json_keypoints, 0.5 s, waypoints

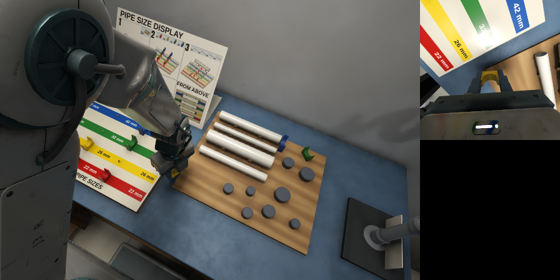R 451 12 872, 0 -1 -100, 93 -37 1, 35. Base. Camera 209 -158 1493, 53 17 -83, 43 -90 9
{"arm": {"points": [450.9, 13.1, 991.6, 426.1, 22.4, 871.5, 476.8, 2.1, 871.8]}, "base": [0.0, 0.0, 0.000]}

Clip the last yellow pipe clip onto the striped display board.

{"arm": {"points": [421.6, 142.5, 991.7, 411.9, 143.5, 871.6, 432.0, 141.2, 871.7]}, "base": [0.3, 0.0, 0.000]}
